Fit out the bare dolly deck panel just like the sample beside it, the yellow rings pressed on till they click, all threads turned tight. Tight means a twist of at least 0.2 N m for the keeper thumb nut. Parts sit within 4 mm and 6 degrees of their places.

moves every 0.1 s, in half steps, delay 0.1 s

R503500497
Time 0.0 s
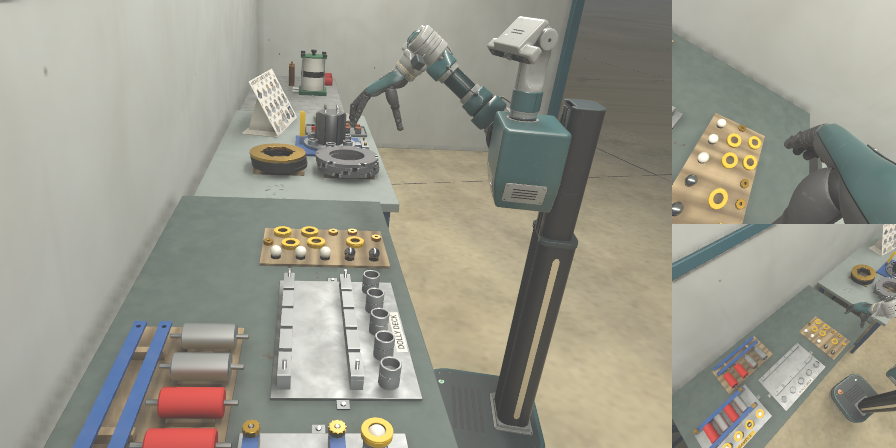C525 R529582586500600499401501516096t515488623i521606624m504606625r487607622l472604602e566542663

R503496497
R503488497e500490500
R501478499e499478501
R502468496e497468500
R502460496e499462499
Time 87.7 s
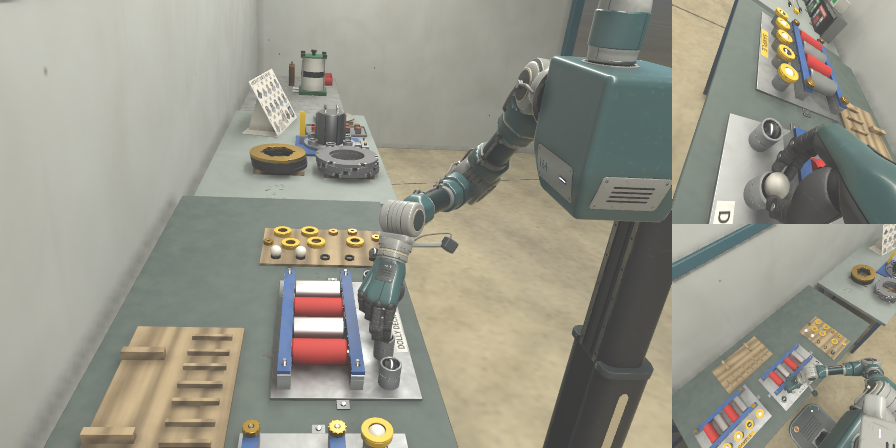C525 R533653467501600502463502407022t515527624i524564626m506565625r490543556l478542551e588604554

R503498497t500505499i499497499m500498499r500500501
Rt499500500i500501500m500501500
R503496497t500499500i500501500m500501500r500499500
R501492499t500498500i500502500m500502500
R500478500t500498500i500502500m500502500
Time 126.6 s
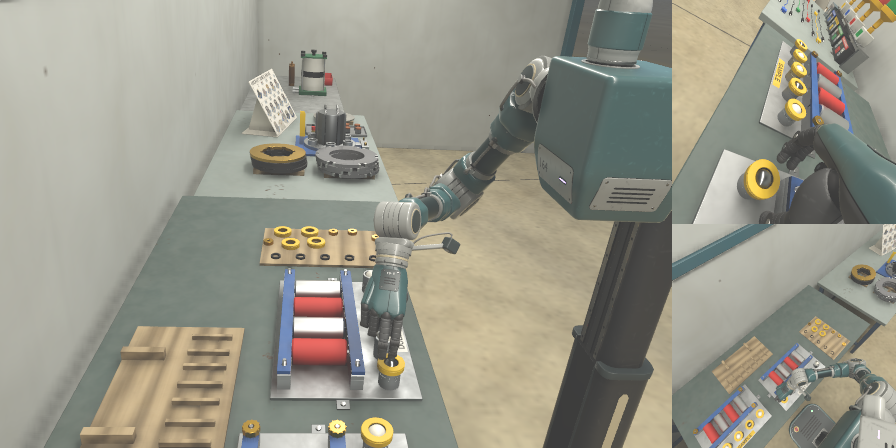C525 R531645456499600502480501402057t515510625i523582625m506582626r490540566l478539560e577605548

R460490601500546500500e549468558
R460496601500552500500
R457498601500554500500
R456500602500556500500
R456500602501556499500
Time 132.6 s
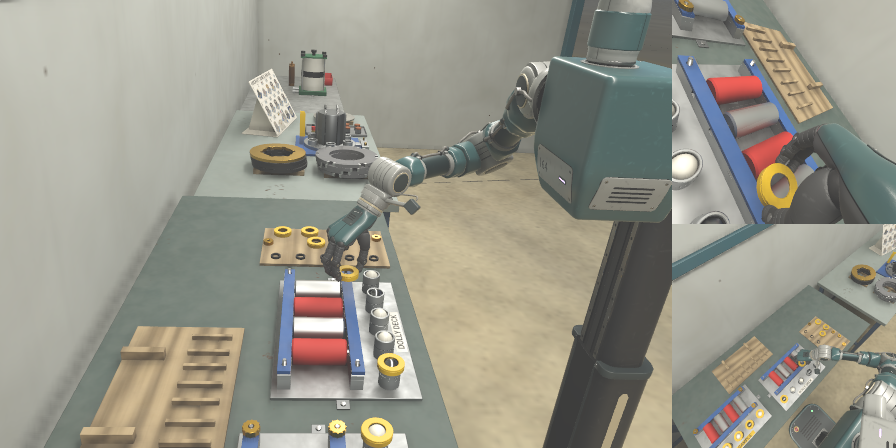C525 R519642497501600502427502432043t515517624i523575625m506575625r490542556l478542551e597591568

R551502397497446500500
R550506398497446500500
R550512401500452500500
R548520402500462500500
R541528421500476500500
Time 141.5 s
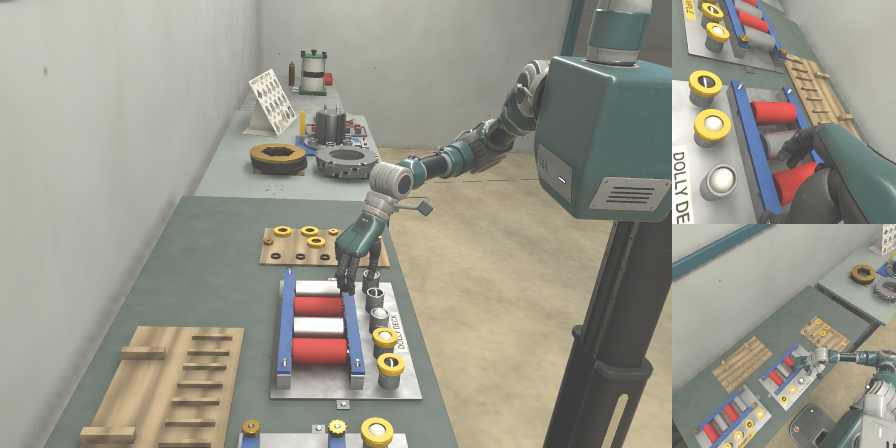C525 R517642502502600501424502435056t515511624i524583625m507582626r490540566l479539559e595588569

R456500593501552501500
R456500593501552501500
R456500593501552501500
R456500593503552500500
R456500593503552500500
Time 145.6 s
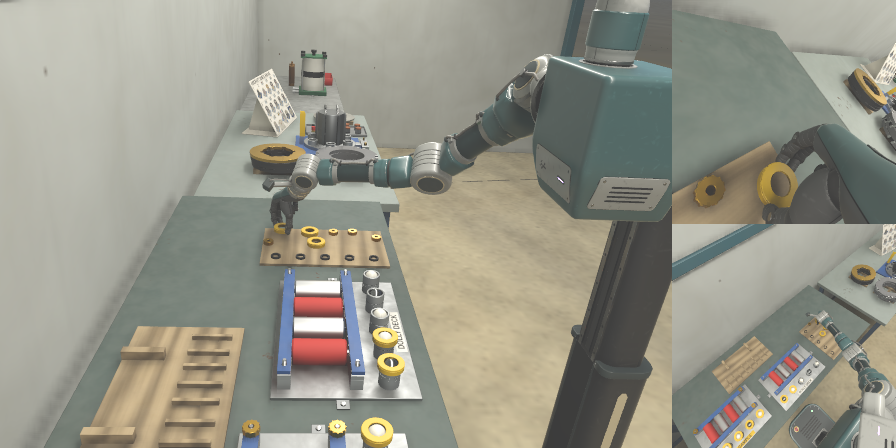C525 R472658598501600501447500585043t515518624i524576625m506576625r490540561l479540555e566597552

R537424435500470500500r500501497l500501498e572498542
R548444417500460500500
R554466405500454500500
R556482398499450499500r500501498l500501498
R556492398499450499500
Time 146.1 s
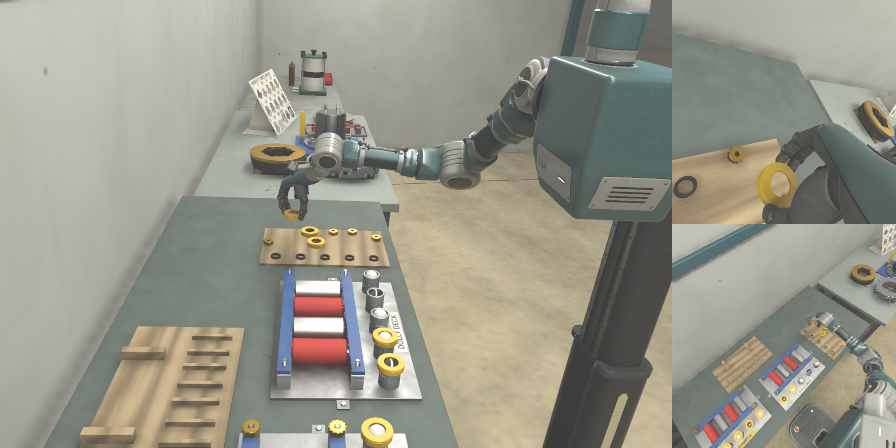C525 R483642578501600502423499564043t515518624i524576625m506576625r490541558l478541552e587597561

R556496398499450499500
R556498398499450499500r500502499
R556500398499450499500e550476524
R557500400499450501500e545472524
R557500400499452501500e538472520
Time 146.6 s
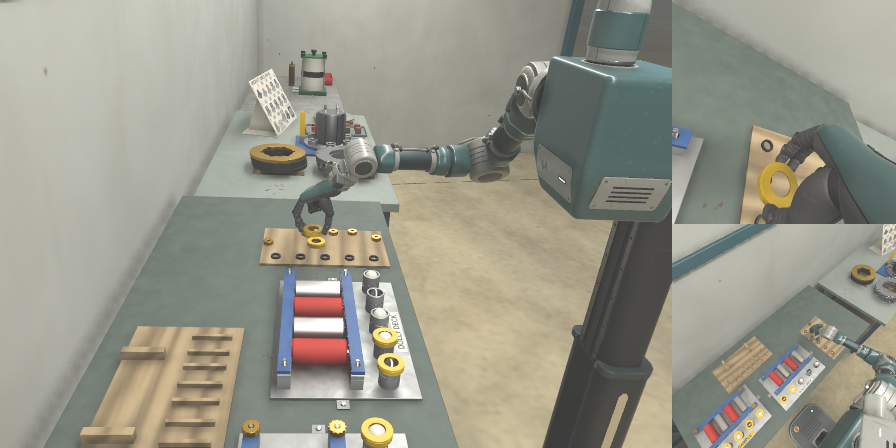C525 R499642549501600502402500519043t515518624i524576625m506576625r490543555l478542551e602592567

R557500397499452499500
R557502397499450499500
R556500398499450499500
R557500400499452499500
R555500401499452501500
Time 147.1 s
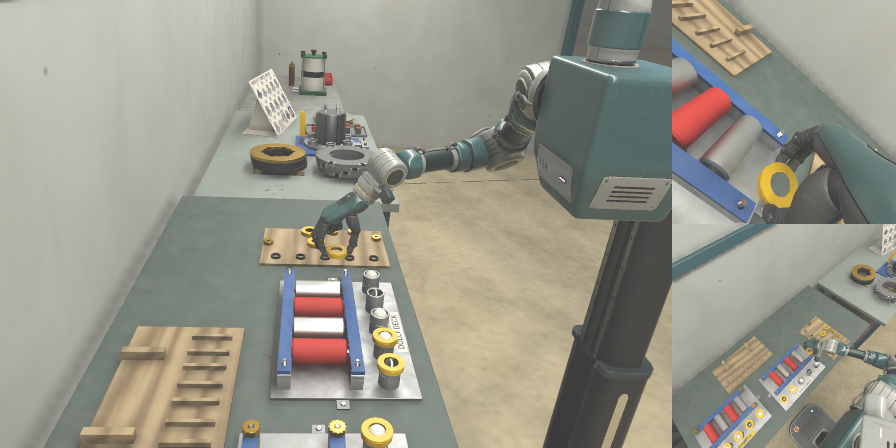C525 R513642522501600502403502474043t515518624i524576625m506576625r490543555l478542551e606587570

R554500400499450501500
R556502398499450499500
R554508400499454499500
R554518403500462500500
R551526411500472500500
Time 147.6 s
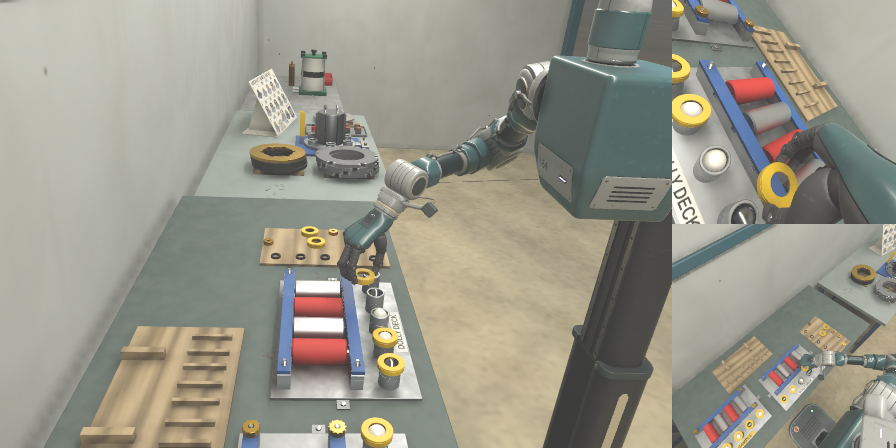C525 R528644496500600502423502437043t515518624i524576625m506576625r490543555l478542551e603590568

R536532436499484499500
R519536465
R507524487499498501500
hold
R501500499500500500500
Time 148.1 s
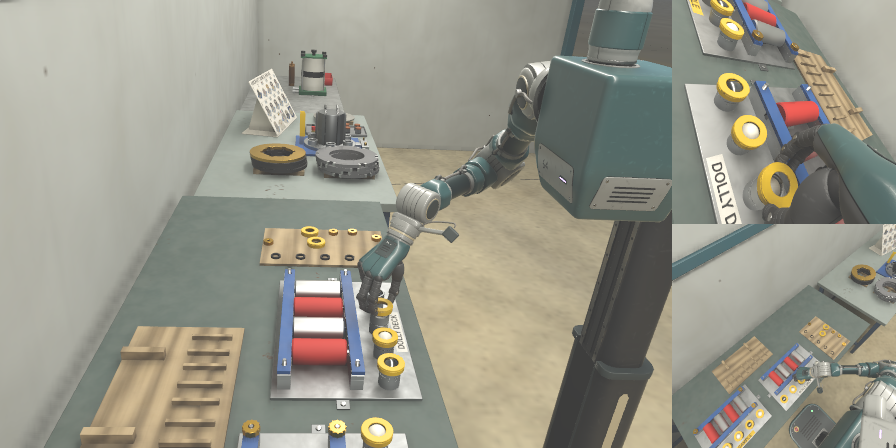C525 R533651487500600501428501431043t515518624i524576625m506576625r490543555l478542551e604596563

hold
hold
R501502499
R501506501500500497500
R503512500
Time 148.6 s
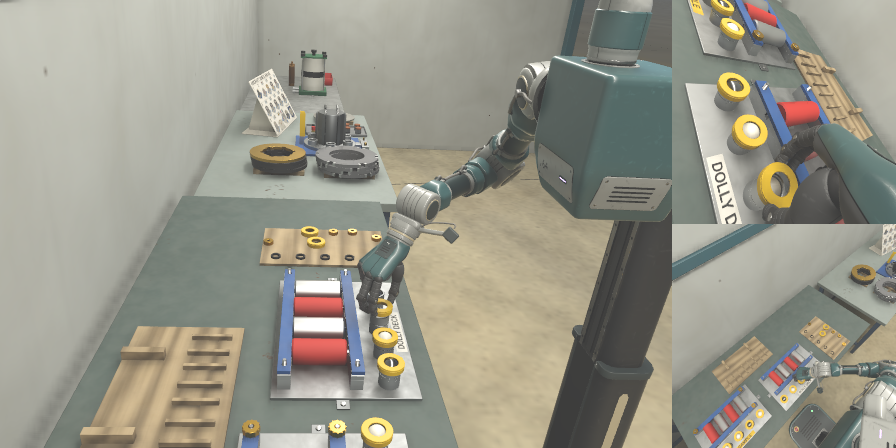C525 R533652487501600501428502431043t515518624i524576625m506576625r490543555l478542551e604596563

R501514499
R503514497
R501514499
hold
hold
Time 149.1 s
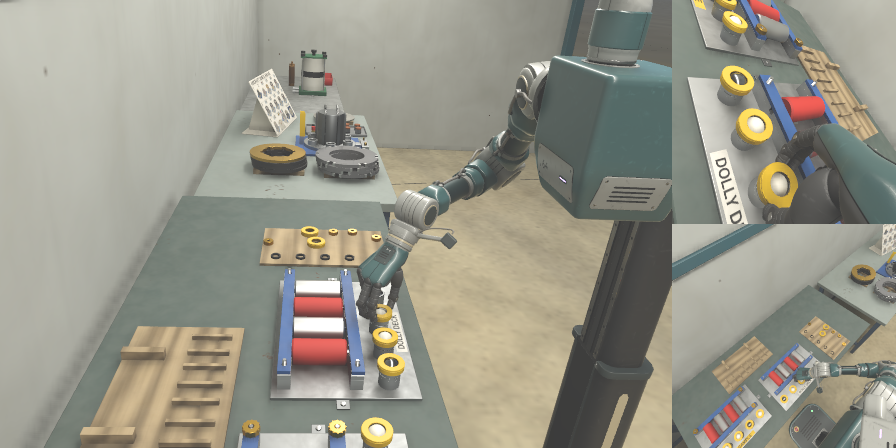C525 R533655488502600501428502431043t515518624i524576625m506576625r490543556l478542551e604597562

R501500499
hold
Rt501527493i498486497m500487497r500500501
R503504497t504544483i498477494m500478493r500499501l501500501
R501506499t506553474i497471491m499472489
R501512499t507554474i497471491
R501518499t507554473i497470491m499471489r500501499
R501522499
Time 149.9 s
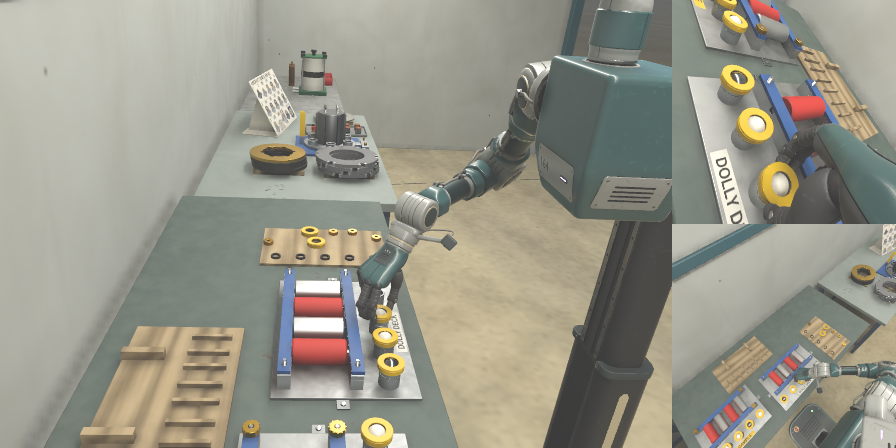C525 R533656487501600501428501431041t515519624i525575625m505575625r490543556l478542551e605597562

R501528499t507554472m500471488l500500499
R503534497
R504536499
hold
Rt506545483i496479495m500479494
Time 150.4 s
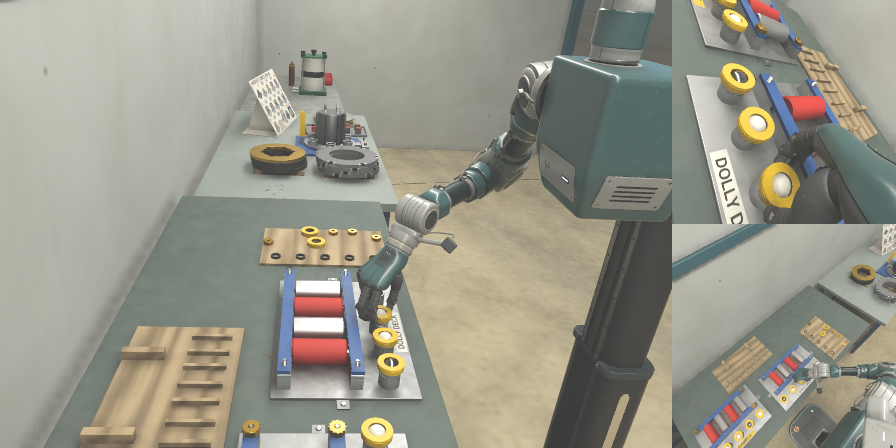C525 R533657487500600501428500431041t513517624i526573625m506574623r490543556l478542551e605597562

R504518502t502517497i498493499m500493499
R504506502t501500500i500501500m500500501
R503494500t500499500i501501500m500501500
R503484500t500499500
R503484500t502507500i498499500m500500501r500497510l501497509
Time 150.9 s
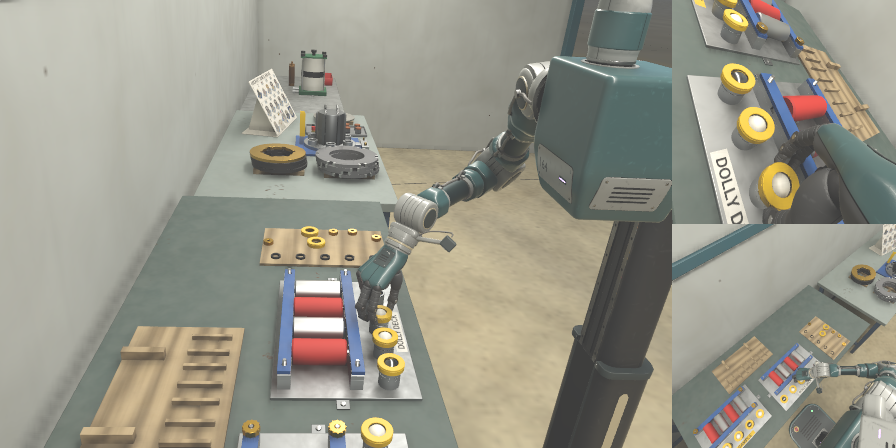C525 R533655487502600501428502431046t513515624i526576625m506577624r490543556l478542551e604597562

Rt502519497i497493499m500494499r500497509l501498508
Rt504534491i497484497m500485496r500499505l500499504
Rt505546482i497474493m500477492r500500497l500501498
Rt505543484i497476494m500478493r500500497
Rt504538487i496479495m500481494r500500497l501501498
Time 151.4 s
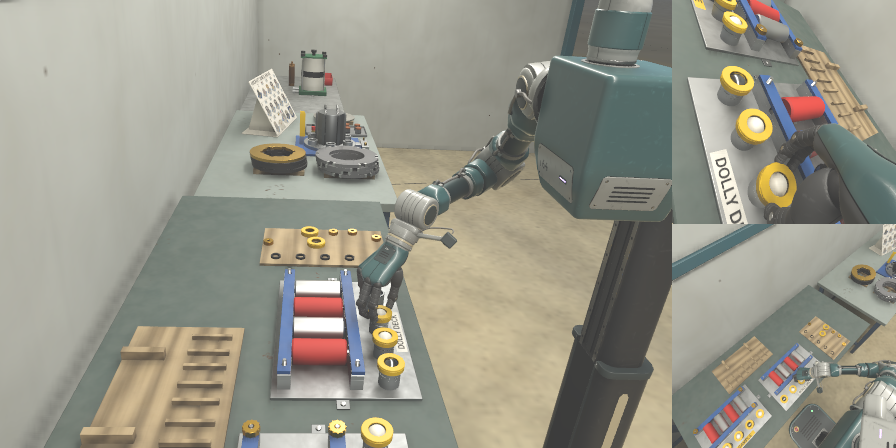C525 R533654488502600501428502431041t514519624i526576625m506576625r490541561l479540556e604596563

Rt503527493i497486498m499487497
R500496497t501510498i499495499m500496499r499500500l500500501
Rt500500499i501500500m500501500r500500501
R500494497t500499500i501501500
R501490499t500499500i500502500m500502500
R501476499t500499500i500502500m500502500
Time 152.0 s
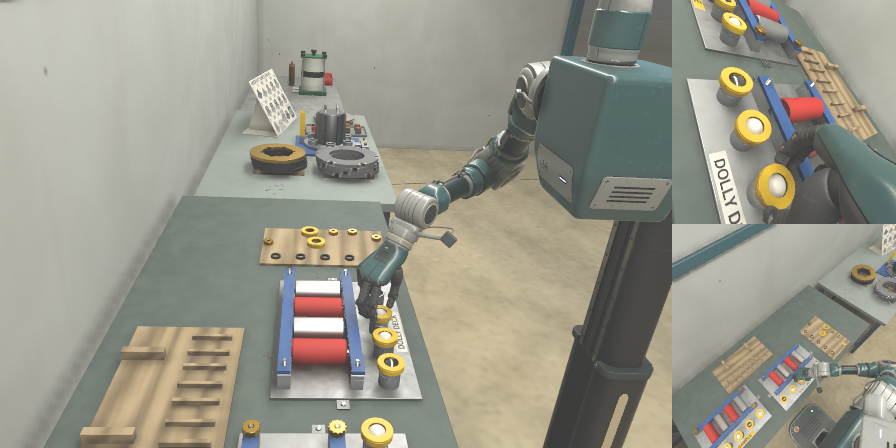C525 R533653488502600501428502431046t514517624i526578626m506579625r490541561l479540556e604596563

R500464506500502500500t500497500i500503500m500503500r500500501
R488456536500510500500t501494500i499505500m500505500r500500502l500500501
R475458570500520500500m500503500l500500502
R467470591500540500500r500500502e527456532
R466482595500558500500i499500500r500500502
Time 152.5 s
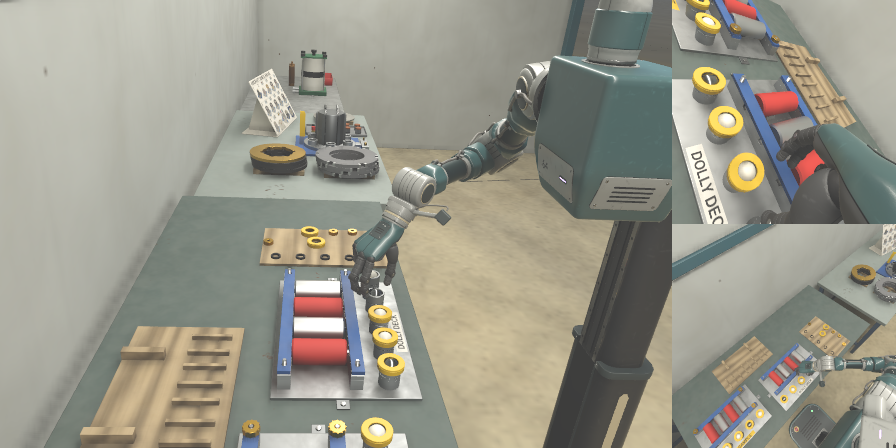C525 R527643503502600501415502448057t514511624i525583626m506583625r491541564l478540558e606587570

R467492594501566501500i499500500l500500501
R466496592501570501500r499500502
R466500592503570500500l500499501
R467502594503570500500
R466502595503572500500
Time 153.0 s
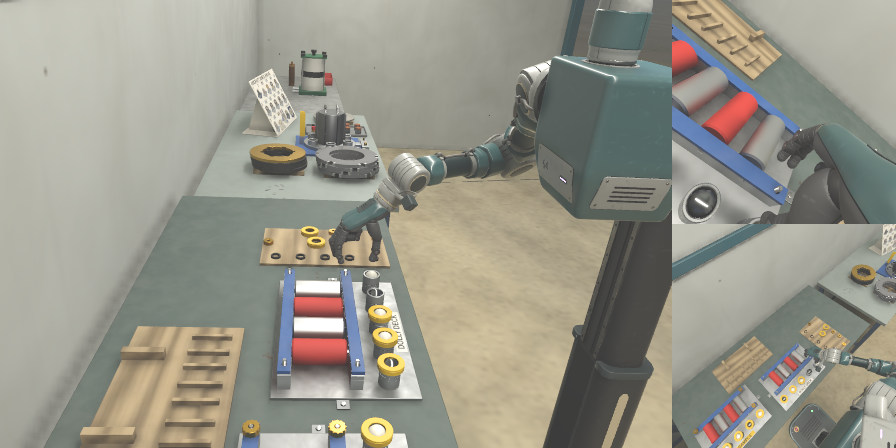C525 R518642526501600501400501502057t515511624i524583626m506583625r490541566l478539559e615592565

R466502595500572500500l501500501
R465500594500570500500
R465500594503570500500
R466502592503572500500
R466502592503572500500
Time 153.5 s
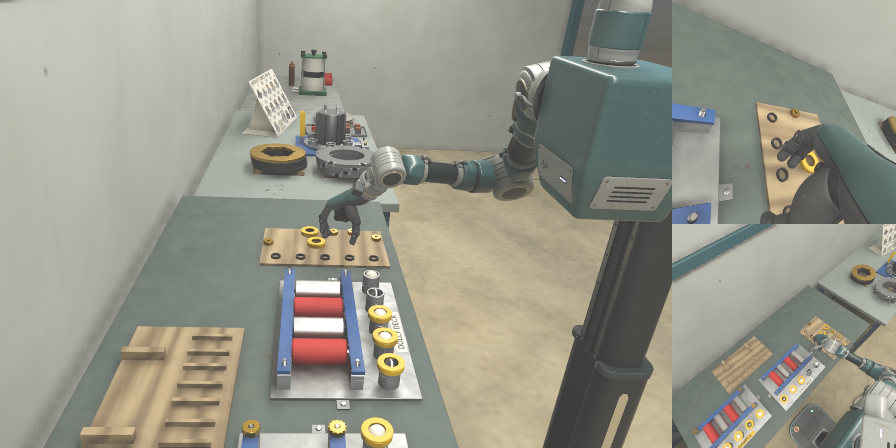C525 R509642552501600500422500562057t515511624i524583626m506583625r490541566l479539560e608604555

R465500591501570499500e430524475
R465500591501570499500
R466502592501570499500
R466504592503570500500
R466508592503570500500
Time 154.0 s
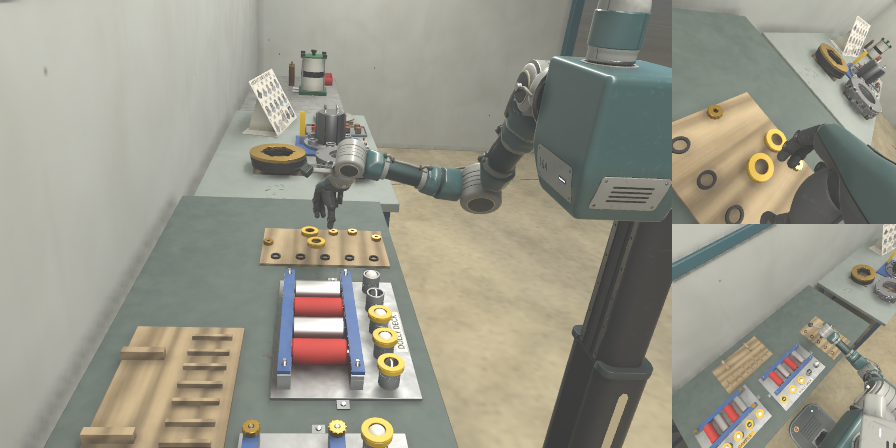C525 R498642580501600501482499598057t515511624i524583626m506583625r490541566l479539560e588608548

R465514591501568499500
R466528587501560499500
R469542578501548499500
R481548550503528500500
R494544520
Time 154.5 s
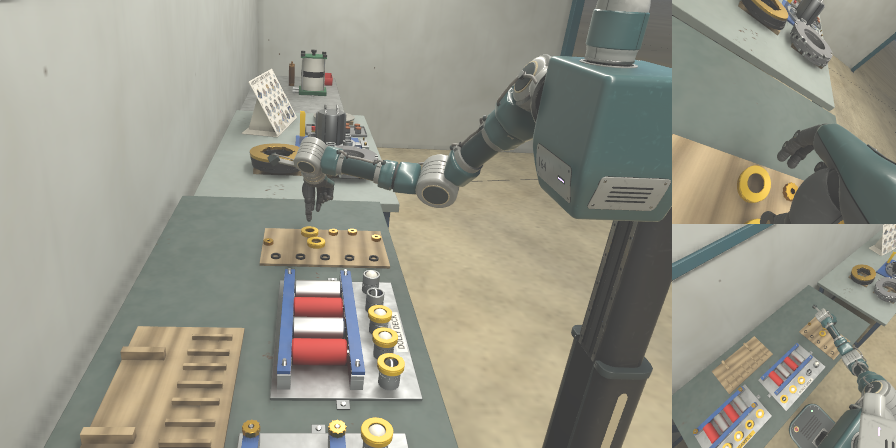C525 R491650600501600501523499597057t515511624i524583626m506583625r490541566l479539560e564601545

R501528501
hold
hold
R501498499500500500500
R501502499
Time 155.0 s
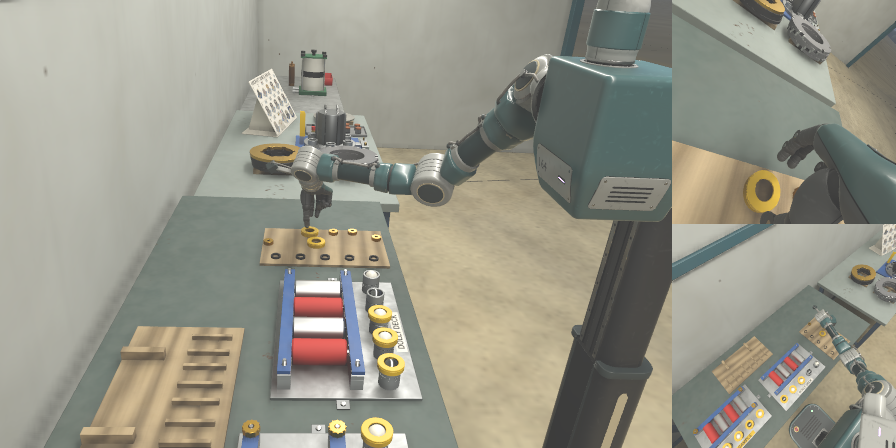C525 R491654600501600501523498597057t515511624i524583626m506583625r490541566l479539560e563601544

R501512499
R502524496
R503532497
R501534499t500503500i500498500m500497500
R501528499t500505500i500495500m500495500
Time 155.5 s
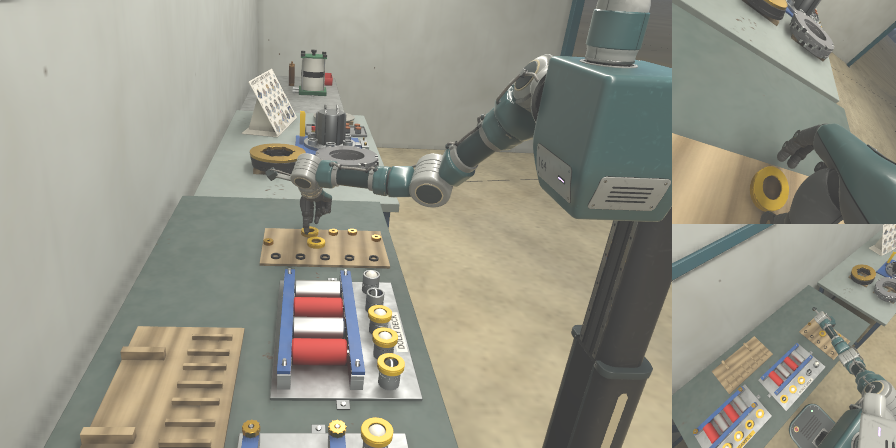C525 R491661601501600501523498597056t515511624i524582626m506582625r490541566l479539560e562602543

R503518497t500505500m500495500
R503508497t500505500i500495500m500495500
Rt500504500i500495500m500495500
Rt501500500i500499500m501500500
Rt501508499i500496499m500497499r500500499l500500499
Rt501517497i499493498m500494498r500500497l500500497
